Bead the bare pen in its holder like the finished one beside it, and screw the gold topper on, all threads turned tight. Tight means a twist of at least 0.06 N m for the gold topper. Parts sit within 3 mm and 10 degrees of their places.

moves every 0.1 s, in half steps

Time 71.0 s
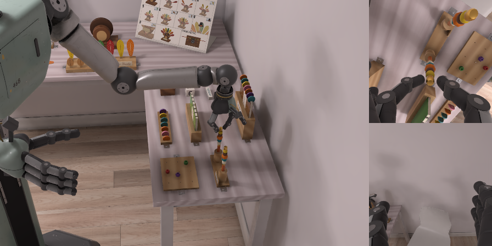C539 R444666427598518513513498401126t500425645i523574647m500574647r477574647e318704414 L542782587500600499419500442018t500519645i523406636m500483647r477409638e452735592

L498498502500394500500i500492494m500499500r500489492
L498498502502392500500t500501500r500493494
L496498503502390500500i500497498
L496500503500390500500i500499499r500499499
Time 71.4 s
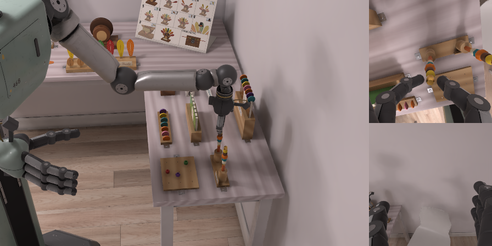C539 R444666427598518513513498401126t500425645i523574647m500574647r477574647e318704414 L542782587501600500485500401019t500519645i523398630m500482647r477400631e452735593

L498500502500392500500r500496497
L498498502500392500500
L498498502500392500500i500497497r500498498
L498498502500394500500e509490496
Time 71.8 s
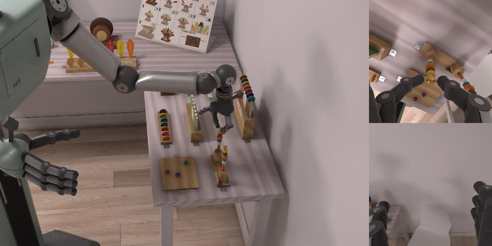C539 R444666427598518513513498401126t500425645i523574647m500574647r477574647e318704414 L542782587501600499562499422020t500520645i523401632m500482647r477397629e453734593

L498498502500394500500i500496496
L498498502500392502500
L498500500500392502500
L500498500500396500500t500498500i500497498m500501500
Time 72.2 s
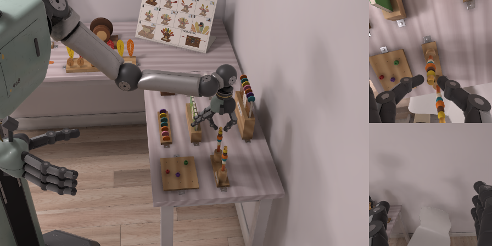C539 R444666427598518513513498401126t500425645i523574647m500574647r477574647e318704414 L542782587501600500598499480020t500520645i523400632m500482647r477397629e456731592

L498498500500412500500t500495500m500505500
L498498502500436500500t500495500e522474486
L498498502500466500500t500495500m500505500
Lt500495500m500505500
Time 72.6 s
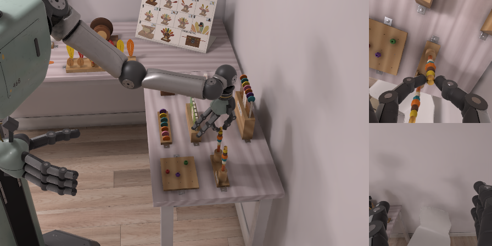C539 R444666427598518513513498401126t500425645i523574647m500574647r477574647e318704414 L542782587501600500592499539011t500516645i523398629m500486647r477397629e460727590

Lt500499500m500502500
L496498503500500500500t500496498i500501501m500506497r500501501
Lt500493496i500506505m500512494r500506505
L498500502500502500500t500489495m500516492
